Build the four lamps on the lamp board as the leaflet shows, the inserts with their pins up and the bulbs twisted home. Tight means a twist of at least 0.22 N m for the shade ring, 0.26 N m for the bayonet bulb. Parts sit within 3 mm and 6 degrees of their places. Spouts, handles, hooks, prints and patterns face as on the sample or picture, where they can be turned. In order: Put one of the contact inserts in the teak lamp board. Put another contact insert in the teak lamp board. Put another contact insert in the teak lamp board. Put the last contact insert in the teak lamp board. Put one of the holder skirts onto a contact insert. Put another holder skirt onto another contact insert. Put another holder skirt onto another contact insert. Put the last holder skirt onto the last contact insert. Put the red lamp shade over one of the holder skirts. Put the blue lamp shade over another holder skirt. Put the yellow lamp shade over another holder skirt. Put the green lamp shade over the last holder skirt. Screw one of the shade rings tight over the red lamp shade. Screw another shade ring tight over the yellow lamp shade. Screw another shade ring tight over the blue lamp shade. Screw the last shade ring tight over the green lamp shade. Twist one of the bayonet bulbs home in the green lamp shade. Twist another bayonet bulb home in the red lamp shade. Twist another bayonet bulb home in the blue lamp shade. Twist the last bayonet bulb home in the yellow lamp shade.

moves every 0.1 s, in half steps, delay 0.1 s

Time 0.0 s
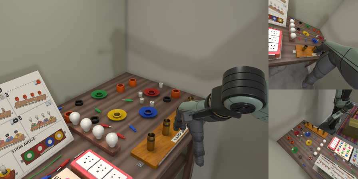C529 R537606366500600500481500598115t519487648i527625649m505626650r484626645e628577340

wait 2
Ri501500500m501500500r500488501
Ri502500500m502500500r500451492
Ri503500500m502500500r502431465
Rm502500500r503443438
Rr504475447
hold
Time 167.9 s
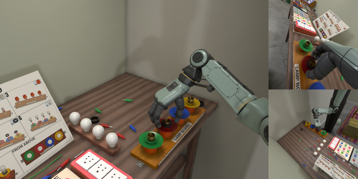C529 R532630421500600500403500476056t520518649i531593650m508593650r487548579e596589357

Ri500499501m500498500
Rt500504500i500496501m500495500
Rt500505500i500495500m500494500
Rt500505500i500494500m500495500
Rt500504500i500493500m500494500
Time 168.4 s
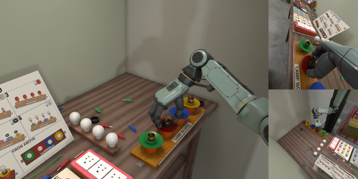C529 R532630421500600500403500476046t519523649i531588650m508587650r487548579e596589357

Rt500504500i500494500m500495500
Rt500504500i500493500m500494500
Rt500505500i500496500m500499500
Rt500506499i500496499m500497499
Rt501516496i499492497m500492497r500500497
Rt502526493i498487496m500487495r500500496
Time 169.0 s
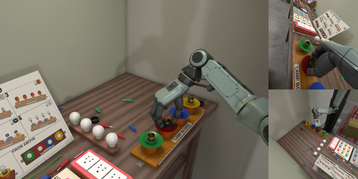C529 R532630421500600500403500476035t520527649i531581651m508582650r487548579e596589357

Rt502527492i498486496m500486495
Rt502528492i498484496m500485495r500500497
Rr500500497
Rr500500497
Rr500501497
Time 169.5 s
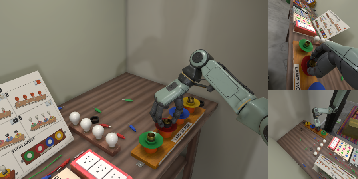C529 R532630421500600500403500476033t520529649i531580650m508581650r487548573e596589357

R500500500500504500500r500501497
R500500500500530500500
R500500500500558500500r500501497
R500500500502572500500
R500500502502574500500t508528492i498487496m498484494r500501498
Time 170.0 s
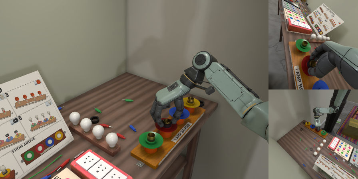C529 R532630421500600499400500505032t514529648i532578650m509582650r487550569e600590347

R502500504500570500500t512528492r500502499
R502498504500564500500t515528492
R502498504502542500500
Rt517527492
hold
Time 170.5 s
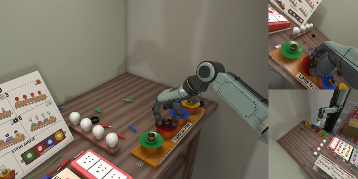C529 R532630421499600499415500553030t511530648i533577650m508582650r487552567e605589338

Rt518527492i496488496m499483493
Rt514522495i497490497m499486495
R502496504t506509499i498496499m500495498
Rt499500500i500501500m500501500
R502496504t500499500
hold
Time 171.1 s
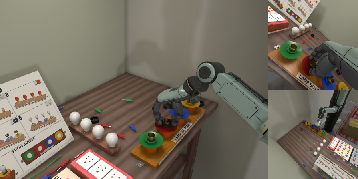C529 R532630421499600500416500554034t511529648i534579650m508584651r487552567e606589338

R502498502500502498500t500500499i499500500m500501500
R502496502t500498500i499501500m500503500
R505478507500502500500t502494500i499507499m500506499r500499503
R514460516500504500500t505492501i499512499m500508499r500498506
R534462538500504500500t506494501i498511500r500499506
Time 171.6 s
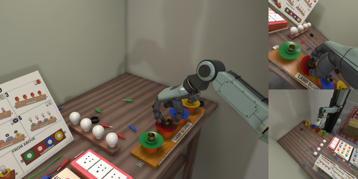C529 R533626422500600500417500556043t512524648i533585650m508588650r487551569e605590339

R552476560500504500500t505497500i498505500r500499506
R561490571500506500500t503499500i499500500r500499506
R562498573500508498500t502500500r500498505
R564502573500506498500m500499500
R564502573500506498500
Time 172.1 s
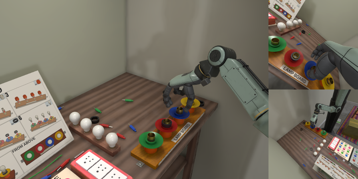C529 R548622440499600500420499560054t519520648i531592650m508593650r487549579e600590349

R564502575500508498500
R564502575500506498500
R564502575500506498500
R564502575500508498500
R562500573502508500500
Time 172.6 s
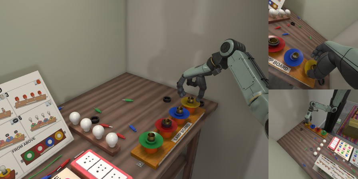C529 R566623461500600499424500565053t519520648i531592650m508592650r487548579e600588365

R562502573502506500500
R563514571502506498500
R557530567500508498500
R541552547500506498500
R523566527502506498500
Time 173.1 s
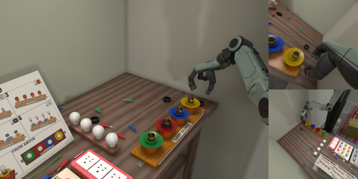C529 R583627480500600499428500570053t519520648i531592650m508592650r487548579e603584379

R509562511
R502548500502504498500
R498528498
R498512498
hold
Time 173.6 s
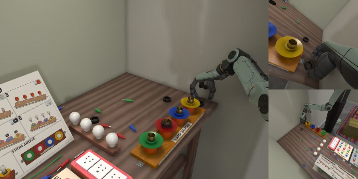C529 R585640483500600500430500572053t519520648i531592650m508592650r487548579e604584379

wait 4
R498500500
hold
hold
R500510500
R500522500
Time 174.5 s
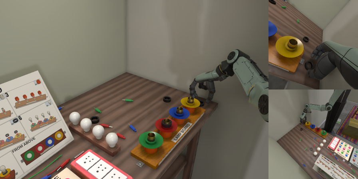C529 R585641483500600500430500572053t519520648i531592650m508592650r487548579e603584379

R500524500
R498520500
hold
R500502500
hold
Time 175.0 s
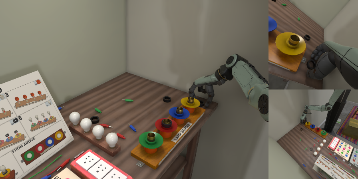C529 R584645483500600500430500572053t519520648i531592650m508592650r487548579e603584379

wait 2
R500504500t500503500i500497500m500497500
Rt500505500i500496500m500495500
R500502500i500496500
Rt500504500i500496500m500495500
Rt500503500i500496500m500495500
